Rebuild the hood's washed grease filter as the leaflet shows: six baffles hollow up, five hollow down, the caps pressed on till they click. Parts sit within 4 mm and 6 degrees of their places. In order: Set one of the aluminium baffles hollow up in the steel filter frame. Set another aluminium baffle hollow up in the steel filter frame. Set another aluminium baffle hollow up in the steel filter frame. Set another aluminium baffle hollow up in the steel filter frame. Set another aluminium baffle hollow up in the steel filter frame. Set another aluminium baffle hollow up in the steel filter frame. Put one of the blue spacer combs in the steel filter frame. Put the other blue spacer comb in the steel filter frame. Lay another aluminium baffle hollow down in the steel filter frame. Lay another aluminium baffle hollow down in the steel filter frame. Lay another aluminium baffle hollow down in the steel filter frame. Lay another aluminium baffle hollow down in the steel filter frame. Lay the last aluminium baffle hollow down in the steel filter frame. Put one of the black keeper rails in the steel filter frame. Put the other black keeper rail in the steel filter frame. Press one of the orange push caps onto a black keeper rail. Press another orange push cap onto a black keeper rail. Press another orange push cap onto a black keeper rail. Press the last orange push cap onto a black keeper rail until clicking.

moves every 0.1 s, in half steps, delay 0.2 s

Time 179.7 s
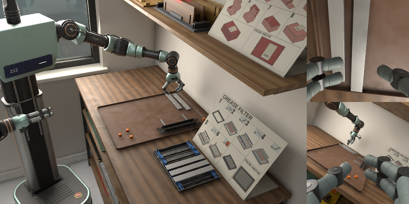C532 R390678510577501564555447435018t500482646i512517647m488517647e286696523 L538723636508600503408509461042t500533632i512474631m488473631e455654646

Lt500504503i500503499m500503499
Lt500497499i500501500m500501500
Lt500496498
Li500499501
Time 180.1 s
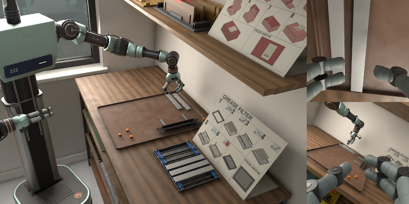C532 R390678510577501564555447435018t500482646i512517647m488517647e286696523 L538723636508600503408509461037t500530632i512476630m488476630e455654646

hold
Li500499500
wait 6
L497500500
L497506500
L498532501
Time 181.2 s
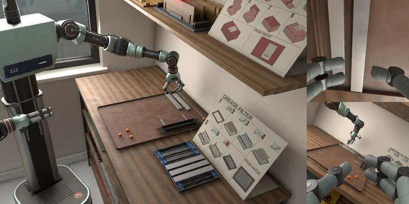C532 R390678510577501564555447435018t500482646i512517647m488517647e286696523 L538723636508600503408509461033t500526629i512475631m488476630e455654646

L497560502
L497564500
L497548500502500499500
L497530500
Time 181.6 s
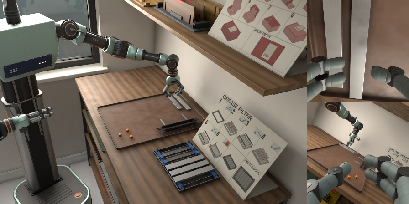C532 R390678510577501564555447435018t500482646i512517647m488517647e286696523 L538731637508600503408508461033t500526629i512475631m488476630e455657642

L496518501
L492508499
L484502495500500500500
L477498493500500503500
